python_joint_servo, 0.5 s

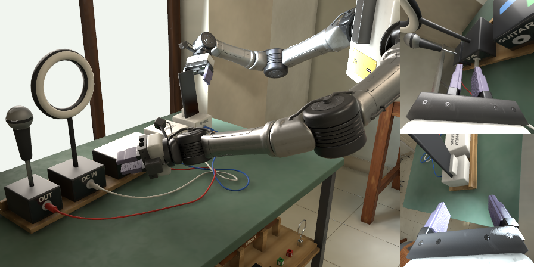R joints 48 39 -34 86 93 -79 148, 602 -221 149, 14 75 -65, 88 -40 -26, 80. L joints 70 47 -92 77 -14 -34 -150, 744 361 102, 97 5 -23, -21 -28 -94, 22. Torso joints 253. Base. Camera 526 1212 529, 4 -92 -38, -100 -4 0
right.servo_j([0.834, 0.674, -0.586, 1.494, 1.631, -1.381, 2.592])
right.gripper.move(0.080)
left.servo_j([1.216, 0.823, -1.601, 1.349, -0.252, -0.598, -2.620])
left.gripper.move(0.022)
torso.move(0.253)
base.move(0.000, 0.000, 0.000)

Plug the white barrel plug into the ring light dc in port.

left.servo_j([1.341, 0.993, -1.617, 1.706, 0.186, -0.837, -2.682])
left.gripper.move(0.073)
